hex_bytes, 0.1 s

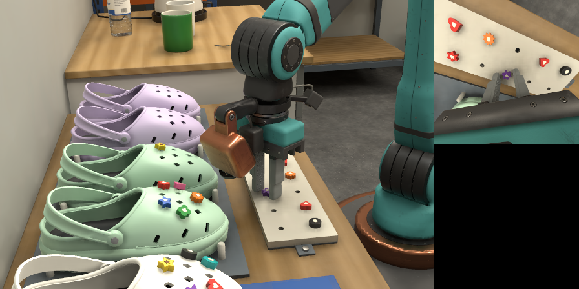R 66 424 762, 0 100 0, 67 0 -75, 27. Camera 446, -1 41 91, 100 3 0

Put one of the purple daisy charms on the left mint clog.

800800800800800800FFF
